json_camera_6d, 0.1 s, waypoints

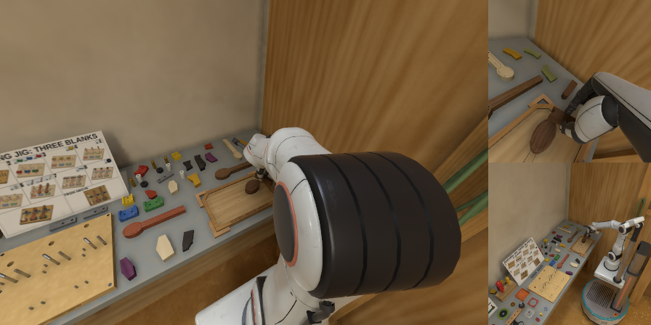R 89 56 828, -14 65 75, 68 -48 55, 5, tips 21 47 176, 22 84 178, 9 64 89, -14 61 79, -31 59 72. Base. Camera 672, 0 -75 -66
{"arm": {"position": [0.089, 0.056, 0.828], "rotation": [-0.716, -0.587, 0.377, 0.684, -0.482, 0.548], "gripper": 0.005, "thumb": [0.021, 0.047, 0.176], "index": [0.022, 0.084, 0.178], "middle": [0.009, 0.064, 0.089], "ring": [-0.014, 0.061, 0.079], "little": [-0.031, 0.059, 0.072]}, "base": [0.000, 0.000, 0.000]}

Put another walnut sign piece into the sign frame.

{"arm": {"position": [0.069, 0.063, 0.819], "rotation": [-0.871, -0.448, 0.202, 0.455, -0.582, 0.674], "gripper": 0.000, "thumb": [0.023, 0.058, 0.173], "index": [0.024, 0.074, 0.175], "middle": [0.009, 0.064, 0.089], "ring": [-0.014, 0.061, 0.079], "little": [-0.030, 0.059, 0.072]}, "base": [0.000, -0.001, 0.000]}
